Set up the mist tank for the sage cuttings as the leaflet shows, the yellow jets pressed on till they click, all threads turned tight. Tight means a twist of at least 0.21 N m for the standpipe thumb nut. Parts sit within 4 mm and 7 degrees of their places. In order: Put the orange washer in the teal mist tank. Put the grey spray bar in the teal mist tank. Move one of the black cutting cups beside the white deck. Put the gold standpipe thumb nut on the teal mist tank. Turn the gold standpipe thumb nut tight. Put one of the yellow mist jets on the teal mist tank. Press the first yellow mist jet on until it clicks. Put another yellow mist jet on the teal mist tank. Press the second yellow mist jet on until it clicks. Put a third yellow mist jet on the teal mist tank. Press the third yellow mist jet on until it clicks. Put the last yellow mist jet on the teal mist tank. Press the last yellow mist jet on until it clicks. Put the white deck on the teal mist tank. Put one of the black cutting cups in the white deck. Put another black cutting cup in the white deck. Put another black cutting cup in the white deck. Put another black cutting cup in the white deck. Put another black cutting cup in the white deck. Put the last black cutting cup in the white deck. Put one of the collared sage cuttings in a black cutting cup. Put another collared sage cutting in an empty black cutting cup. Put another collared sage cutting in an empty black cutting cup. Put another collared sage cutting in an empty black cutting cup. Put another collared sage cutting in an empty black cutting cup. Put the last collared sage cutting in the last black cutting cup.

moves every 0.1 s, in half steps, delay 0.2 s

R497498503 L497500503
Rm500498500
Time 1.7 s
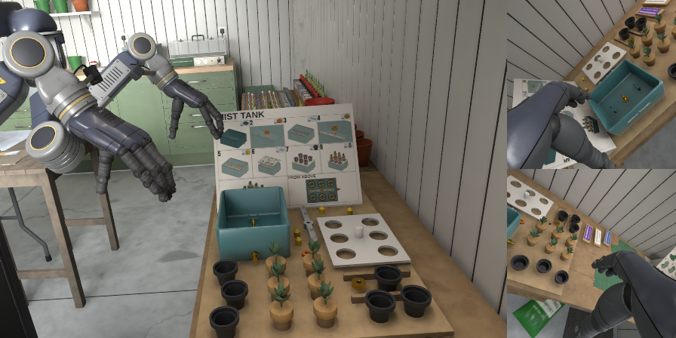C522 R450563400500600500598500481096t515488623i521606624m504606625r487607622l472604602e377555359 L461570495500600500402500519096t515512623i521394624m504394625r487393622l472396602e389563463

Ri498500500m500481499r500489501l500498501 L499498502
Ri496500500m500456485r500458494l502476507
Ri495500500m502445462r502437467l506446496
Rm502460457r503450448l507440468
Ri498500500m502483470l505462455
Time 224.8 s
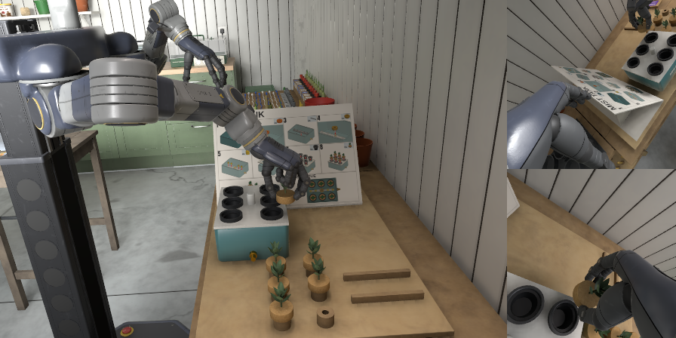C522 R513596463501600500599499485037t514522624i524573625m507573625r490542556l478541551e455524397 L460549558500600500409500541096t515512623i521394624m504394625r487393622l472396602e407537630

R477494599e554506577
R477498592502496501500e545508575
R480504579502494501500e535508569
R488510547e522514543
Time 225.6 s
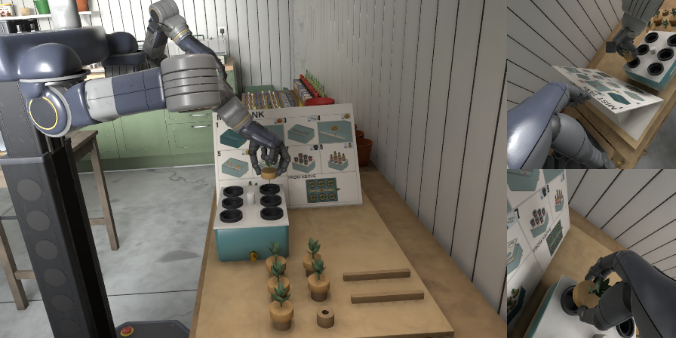C522 R506597497500600500600500491037t514522624i524573625m507573625r490542556l478541551e473527422 L460549559500600500409500541096t515512623i521394624m504394625r487393622l472396602e407537630

hold
hold
hold
hold
R498498496
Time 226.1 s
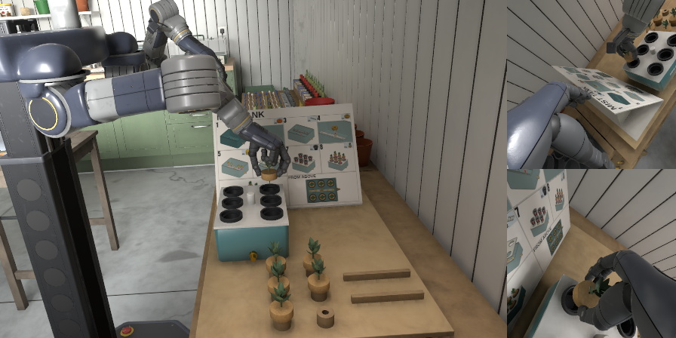C522 R506598497500600500600500491037t514522624i524573625m507573625r490542556l478541551e473527422 L460549558500600500409500541096t515512623i521394624m504394625r487393622l472396602e407537630

hold
hold
hold
R497518497498500499500
R495536496t502511498m499494498r500501500l500501500
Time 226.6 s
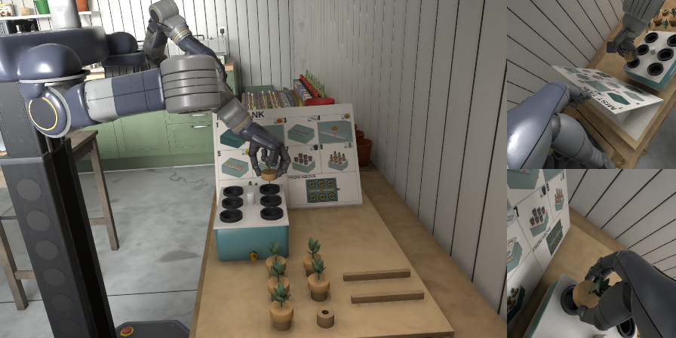C522 R506598496500600501600500491037t514522624i524573625m507573625r490542556l478541551e473527422 L460549558500600500409500541096t515512623i521394624m504394625r487393622l472396602e407537630

R496536499500502500500
R498524499
R498514499
R497510497
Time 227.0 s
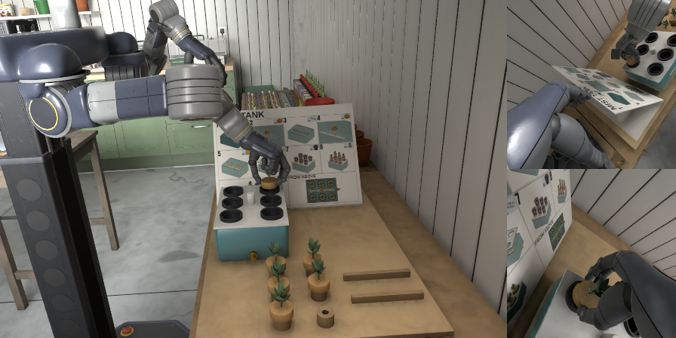C522 R505603496500600500600500491037t515522624i523573625m506573625r490543556l478542551e474531423 L460549558500600500409500541096t515512623i521394624m504394625r487393622l472396602e407537630

hold
hold
hold
R498500499t500505499i500497499m500498499
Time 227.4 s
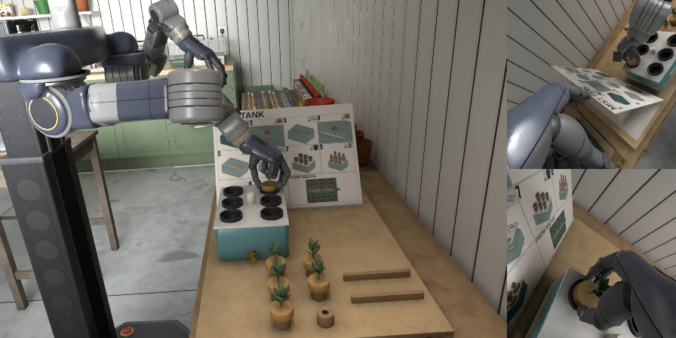C522 R505606496500600500600500491037t515522624i523573625m506573625r490543556l478542551e474532423 L460549558500600500409500541096t515512623i521394624m504394625r487393622l472396602e407537630

Rt499500500i500499500m500499500
R498502499t500499500i500502500m500502500
Rt500498500i500503500m500503500
R498500499t500497500i500504500m500505500
R498496499t500495500i500504500m500506501r500499502l500499501
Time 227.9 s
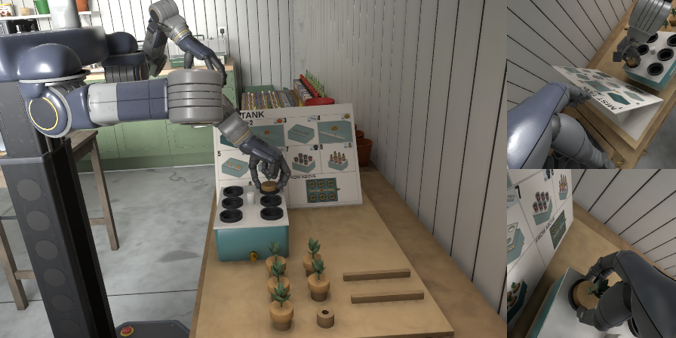C522 R505606496501600500600499491040t515519624i524574625m506573624r490543556l478542551e474532423 L460549558500600500409500541096t515512623i521394624m504394625r487393622l472396602e407537630

R498478496m500506501r500498504l501498505e497480497
R499460489t500496500i500503500m501505501r500499503l500499503
R497460459500498500500m501502500r500499506l501498503
R497472423l501498503e461476427
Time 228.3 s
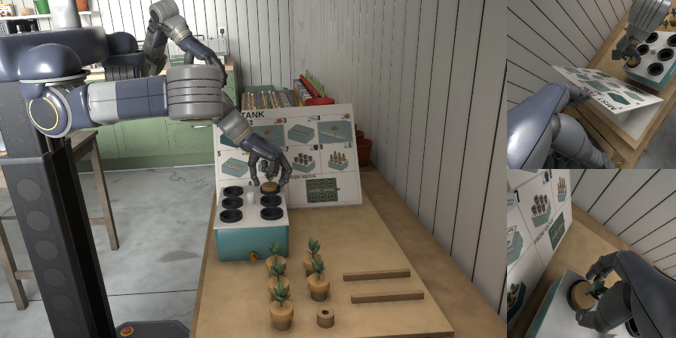C522 R505604496500600500600500491049t515515624i524578625m506579625r490542558l478541553e474531423 L461549558500600500409500541096t515512623i521394624m504394625r487393622l472396602e407537630

R499488402500498500500m500499500r500499505e446480411
R500502398500496500500l500500502e440488416
R500508398e433494418
R500510398500498500500l500500501e426492423
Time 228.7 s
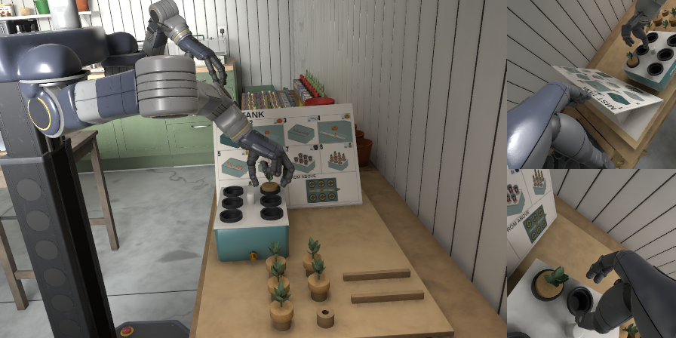C522 R506599479500600500600500492053t515513624i524580625m506581625r490540565l479538557e466525409 L460549558500600500409500541096t515512623i521394624m504394625r487393622l472396602e407537630

R497510398500498500500l500500502e421492429
R499508399500498500500e419496438
R500508398500496500500e414522441
R500508398
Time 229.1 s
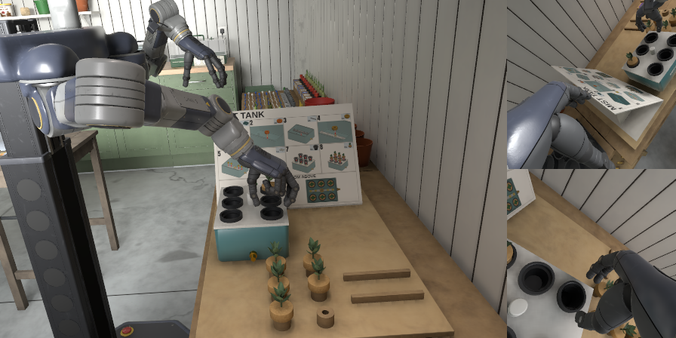C522 R506601456500600500600500494053t515513624i524580625m506581625r490540566l479538559e450524392 L460548558500600500409500541096t515512623i521394624m504394625r487393622l472396602e407537630

R500508398500498500500
R500510398500498500500
R500508398e431484481
R499508399500498500500e445482489
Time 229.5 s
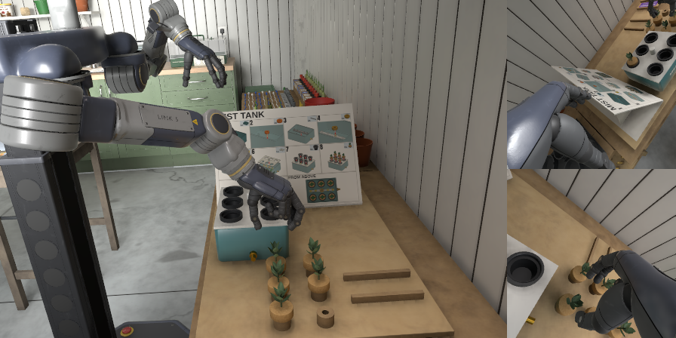C522 R506603434500600500600500496053t515513624i524580625m506581625r490540566l478539560e431526380 L460549558500600500409500541096t515512623i521394624m504394625r487393622l472396602e407537630

R499508399500496500500e452484492
R501510400e461492494
R500524413498498499500e474510494
R498536432e487522494
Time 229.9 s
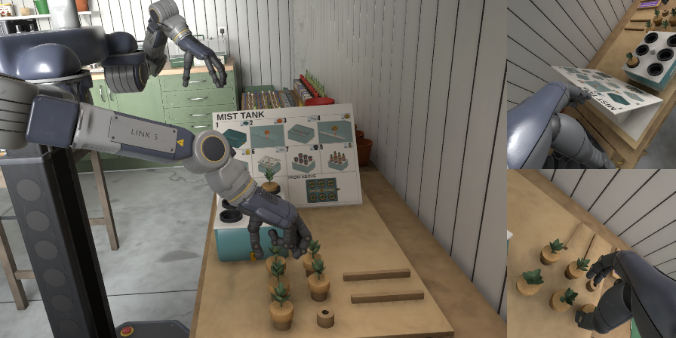C522 R506605411500600500600500498053t515513624i524580625m506581625r490540566l478539560e417523377 L460549558500600500409500541096t515512623i521394624m504394625r487393622l472396602e407537630

R497532462
R497520488
R497508500
hold
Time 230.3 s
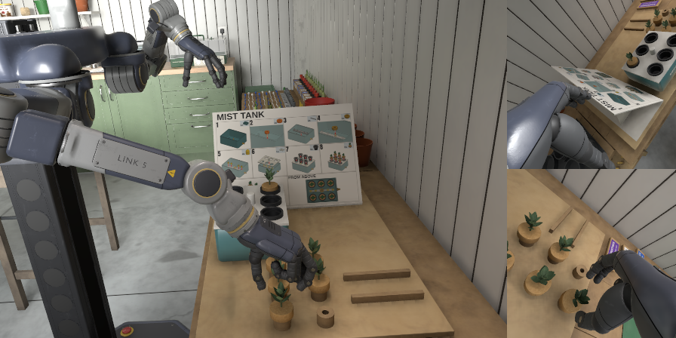C522 R507612399500600500600500499053t515513624i524580625m506581625r490540566l478539560e413526376 L460548558500600500409500541096t515512623i521394624m504394625r487393622l472396602e407537630

hold
hold
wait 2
R499498502
R499498504
